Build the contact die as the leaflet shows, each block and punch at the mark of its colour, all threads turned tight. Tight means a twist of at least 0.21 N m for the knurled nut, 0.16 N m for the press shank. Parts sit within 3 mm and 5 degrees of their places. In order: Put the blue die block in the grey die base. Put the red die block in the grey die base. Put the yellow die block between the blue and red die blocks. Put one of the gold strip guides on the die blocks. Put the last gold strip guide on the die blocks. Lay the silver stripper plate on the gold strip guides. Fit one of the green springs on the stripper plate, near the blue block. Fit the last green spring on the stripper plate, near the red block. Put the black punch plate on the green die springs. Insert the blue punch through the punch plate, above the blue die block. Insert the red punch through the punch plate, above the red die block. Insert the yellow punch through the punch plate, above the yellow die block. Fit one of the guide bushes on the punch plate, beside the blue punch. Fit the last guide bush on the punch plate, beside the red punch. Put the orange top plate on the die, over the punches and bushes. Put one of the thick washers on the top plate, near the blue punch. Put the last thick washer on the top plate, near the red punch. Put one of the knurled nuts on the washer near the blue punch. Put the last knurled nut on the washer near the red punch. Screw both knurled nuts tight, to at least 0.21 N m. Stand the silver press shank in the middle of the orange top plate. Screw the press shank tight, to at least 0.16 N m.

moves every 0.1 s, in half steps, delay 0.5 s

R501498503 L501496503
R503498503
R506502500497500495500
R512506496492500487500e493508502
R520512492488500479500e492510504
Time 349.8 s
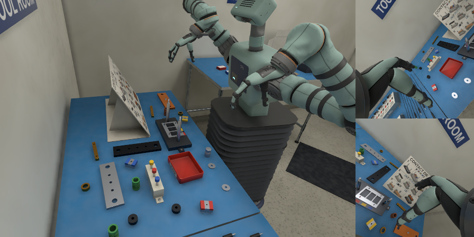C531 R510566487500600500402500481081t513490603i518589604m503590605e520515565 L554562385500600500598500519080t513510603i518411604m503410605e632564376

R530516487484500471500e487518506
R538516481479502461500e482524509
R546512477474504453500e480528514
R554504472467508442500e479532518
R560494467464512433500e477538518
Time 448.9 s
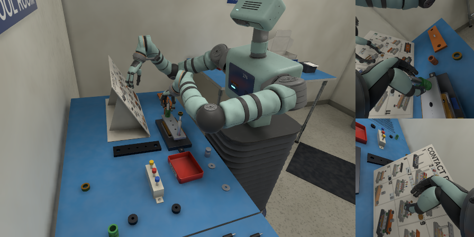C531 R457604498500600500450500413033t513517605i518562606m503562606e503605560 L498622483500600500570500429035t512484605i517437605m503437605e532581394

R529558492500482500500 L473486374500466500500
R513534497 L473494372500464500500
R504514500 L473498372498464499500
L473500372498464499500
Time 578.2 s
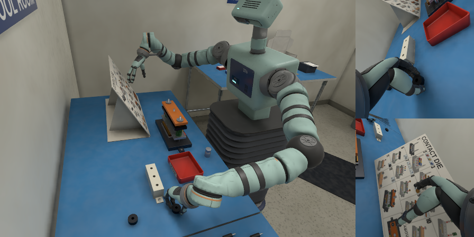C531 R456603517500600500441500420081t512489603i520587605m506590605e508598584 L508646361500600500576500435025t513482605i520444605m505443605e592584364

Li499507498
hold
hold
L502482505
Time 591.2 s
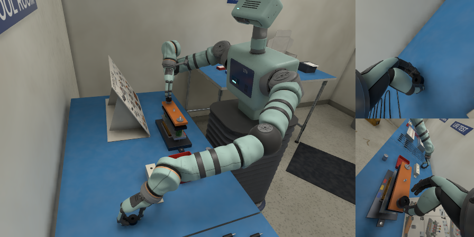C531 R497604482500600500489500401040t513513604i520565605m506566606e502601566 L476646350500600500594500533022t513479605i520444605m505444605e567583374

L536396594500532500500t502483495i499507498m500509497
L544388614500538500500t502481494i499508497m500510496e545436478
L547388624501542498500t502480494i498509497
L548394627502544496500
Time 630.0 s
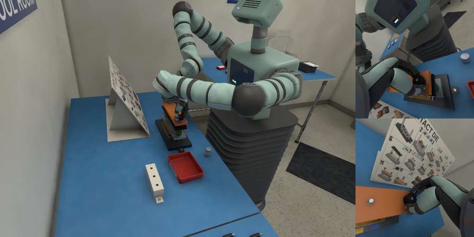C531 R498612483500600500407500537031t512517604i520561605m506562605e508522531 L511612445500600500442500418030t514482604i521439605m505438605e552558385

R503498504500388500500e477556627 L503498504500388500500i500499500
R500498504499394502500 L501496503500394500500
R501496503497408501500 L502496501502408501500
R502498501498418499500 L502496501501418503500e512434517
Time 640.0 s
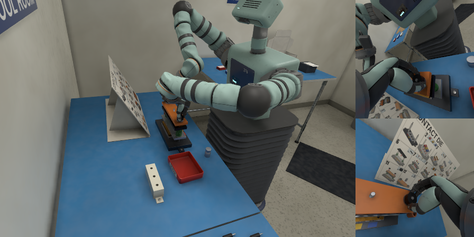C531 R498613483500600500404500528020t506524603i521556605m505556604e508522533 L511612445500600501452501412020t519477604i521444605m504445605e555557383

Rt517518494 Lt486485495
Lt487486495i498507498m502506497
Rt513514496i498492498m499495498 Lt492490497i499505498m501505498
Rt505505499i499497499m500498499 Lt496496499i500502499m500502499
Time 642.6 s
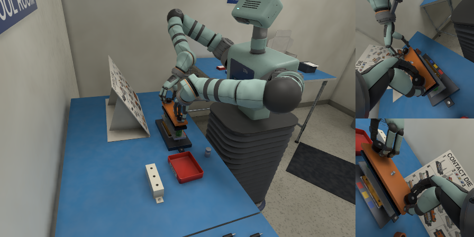C531 R498613483500600500424501435036t512515604i520563605m505564605e501534563 L511613445501600499546499411035t513485604i520437605m505437605e569547375

R500498500497476501500 L499496502501472503500
hold
R504496500 L503496499500498500500
R504496500
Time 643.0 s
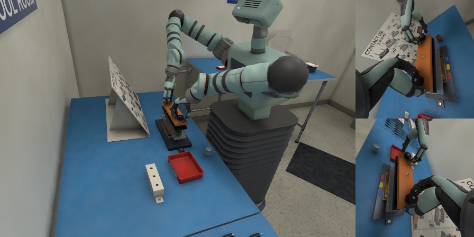C531 R498613483501600501474501403036t512515604i520563605m505564605e503535571 L511613445501600500588499452035t513485604i520437605m505437605e569537378

hold
L502498501
hold
L502498501
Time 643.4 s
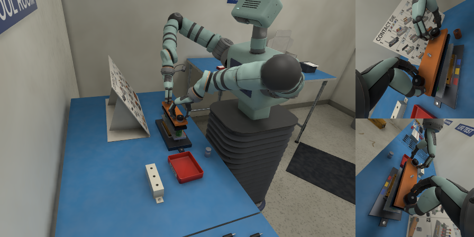C531 R497613483500600500496500400036t512515604i520563605m505564605e502539573 L510612445500600500597500475035t513485604i520437605m505437605e566537380

hold
L503498499
hold
L502498501
Rt501502500i500498500m500498500 Lt500498500i500502500m500502500
Rt501503500i499499501 Li500501500
R504498500502500501500t501511498i499495499m500495498 Lt500490499i500505500m500505499
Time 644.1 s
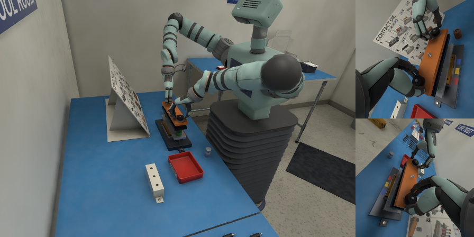C531 R497613483500600500496500400036t512515604i520563605m505564605e502539573 L510612445500600500597500475035t513485604i520437605m505437605e566537380

Rt500504500i500497500m501496500 Lt500497500m500504500
Rt500504500i500495500m501492500 Lt500500501i500509500m500505500
Rt500497501m500497501 Lt500503500i500505500m500504500
Ri500496500m500501500 Lt500502500i500505500m500505500
Rt500504499i500499500m500497499 Li500499500m500505500
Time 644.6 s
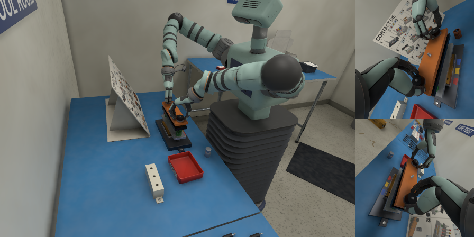C531 R497613483500600500496500400032t513517604i520562605m505562605e502539573 L510613445500600500597500475032t513483604i520438605m505438605e566537380

Rt501516496i499494498m500492497 Lt500492499i500504499m500503499
Rt502519495i499492498m499490497 Lt501480495i499510497m500507496
Rt502520494i499490497m499490496 Lt503471490i498515495m500512494
Rt502520494m499489496 Lt502475492
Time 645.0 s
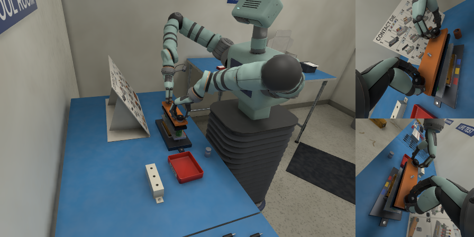C531 R498613483500600500496500400026t513519605i520557605m506558606e502539572 L510613445500600500597500475026t513483604i520444606m505443605e566537380

Rt502521493i498490497m500489496 Lt503475492
R502496501500502500500 L502496501500502500500i498515495m499513495
R502496501500506500500 L504496502500506500500t503477493i498513496m499511496
R502496501500512500500 L504496502500512500500t503480494i498512496m499510496
R502496501499516502500 L504498502500516500500t503478493i497513496
R502496501499518502500t502523492i499488497m499487495 L504498502500518500500t503475491i497515495m500512495
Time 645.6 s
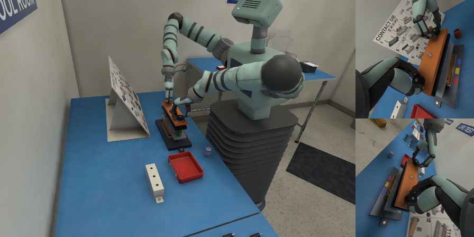C531 R498613483500600500496500400022t513522604i520556605m505556605e502539572 L510613445500600500597500475021t512479604i520446605m505445605e566537380

R502496501500518500500t502526490i499487496m499486494 L504496502500520500500t503472489i497516494m500513494
R502496501500520500500t504529488i498486495m499484493 L504498502500520500500t502471489i498518493
R502496501500520500500 L504498502500518500500t501472489
R500496500500520500500 L504496502500518500500
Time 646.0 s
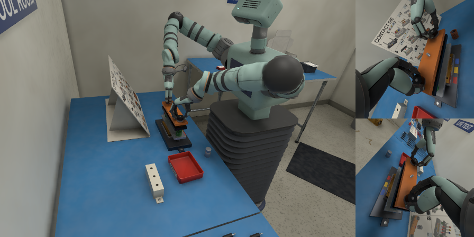C531 R498613483500600500489500401022t513522604i520556605m506556605e503538572 L510613445500600500595500469021t513479604i521445605m504446605e567537379

R499496502499520502500t507529489 L503496504500520500500
R499496502501520503500 L504496504500520500500
R499496502502520501500 L504496504500520500500
R498496504500520500500t510529488i498489496 L504496504500522500500t496472489m501511495e497496505
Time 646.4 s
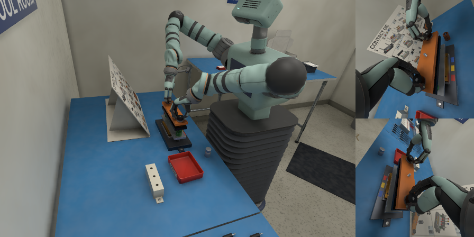C531 R498613482500600500476500403020t510522604i521554605m506556605e503536572 L510613445500600500590500456020t515479604i520445606m504446605e569537378

R498496504499520502500 L504496504500522500500
R498496504499520502500 L506496505500520500500
R498496504500522500500 L506498505500520500500t494473489
R498496504500522500500t513529488m498482492 L506498505500520500500
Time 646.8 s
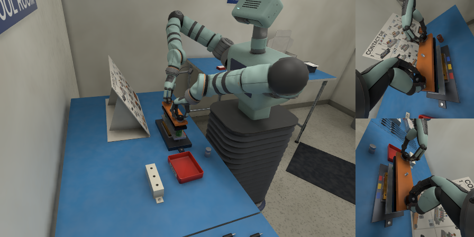C531 R498613482500600501462501407020t508522604i520553604m506556605e503536571 L510613444500600500583500444020t518478604i521444606m504447604e570537378

R498496504499518502500 L506496505498520499500t492473489
R497496505501514503500 L506496505498516499500
R497496505502510501500t515529488 L506498505500510500500
R497496505500508500500 L506498505500506500500
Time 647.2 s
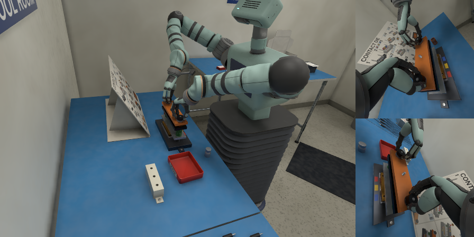C531 R498613482500600500450500413019t507523604i521553604m507557605e502537570 L510613444500600500574500433019t519478604i522444606m505447605e570537378

Rt516529488 L506496505500506500500t490474489m500510495
hold
Rt516530487
hold
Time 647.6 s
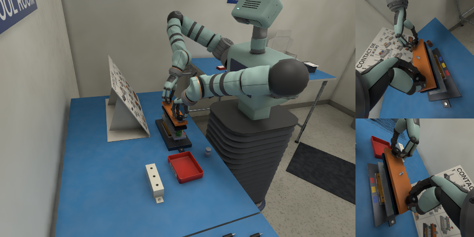C531 R498613482500600500441500419019t507523604i521552604m507557605e502536568 L510613444500600500566500425019t519477604i522444606m505448604e570538377

hold
Rt509517495i498495498m498489496 Lt495486496i497511497m501506498
Rt500502500i500499500m500499500 Lt499499500i500501500m500501500
Rt499499500i500501500m500501500 Lt500501500i500499500m500499500
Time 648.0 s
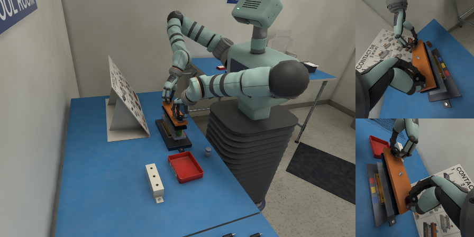C531 R498613482500600500440500420019t509523604i521552604m507557605e502536568 L510613444500600500565500424018t518477604i522444606m504448604e570539377

Rt500499500i500501500m500501500 L505498507t499501500i500499500m500498500
Rt500499500i500502500m500501500 Lt499502500i500499500m500498500
Rt500498500i500502500m500502500 Lt499502500i500498500m500497500
Rt501493499i500507500m500506499 Lt497507500i500494499m501491500
Rt503495500i499509500m499505499 Lt496506500i499495499m501490500
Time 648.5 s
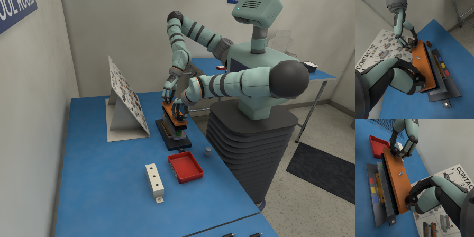C531 R498613482500600500440500420021t510522604i521553604m507558606e502536568 L510613444499600500565500424020t519478604i522443606m504447605e570539377

Ri498509500m499502499 Lt496503500i498497499m502493500
Ri498503500m499499500 Lt497500500m502498500
Rt501501500 Lm501501500
Rt501501500 Lt498500500
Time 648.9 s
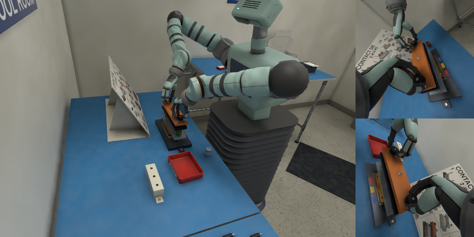C531 R498613482500600500439500421026t509520604i522556605m507560606e502536568 L510613444500600500565500424025t519480604i522441606m503444605e570539377

hold
hold
R498484504 L502484501m500499500
R491470509 L504470500m501500500
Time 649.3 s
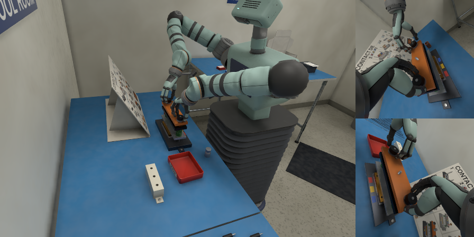C531 R498613483500600500439500421037t512515604i520565605m506564605e502536568 L510613445500600500564500423036t514485604i520436605m505436605e570539377

R474456525 L519458494500508500500m500500501
R453452544t500496500i500503500m500504500 L535456484500518500500m500501500
R430464563t500491500i500508500m500509500 L562478471500534500500
R410484578500498500500t500486500i500514500m500514500 L589508457499548497500
R402494583t500486500i500514500m500514500 L602542448499558497500e571540462
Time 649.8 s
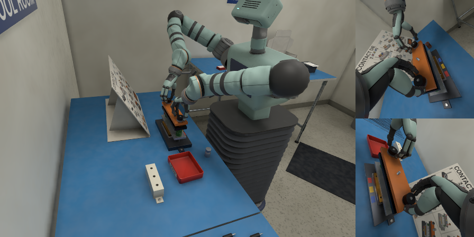C531 R497611483500600500439500421036t512515604i520564605m506563605e502536568 L510611445500600500564500423035t513485604i520436605m505437605e570538377

R401498585502498501500i500509500 L603570447501558498500m500499500
R407498579 L585590455501548498500
R418496571 L560598470499534497500
R440496553501498503500e503508508 L535586484498518499500
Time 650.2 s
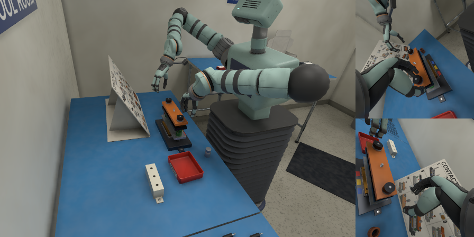C531 R484603494500600500439500421046t512510604i520569605m506569605e508533580 L521605440499600500549500413035t513485604i520436605m505437605e579539372

R463498533e501502503 L513566496
R486496515e496504498 L504536500
L504514500
L504502500500500500500
